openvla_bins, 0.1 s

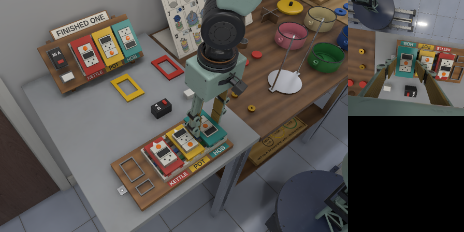R 93 18 828, -1 61 79, -80 47 -37, 68. Base. Camera 747, 1 -61 -79

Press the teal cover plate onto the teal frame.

128 131 132 128 128 128 85 128 128 128
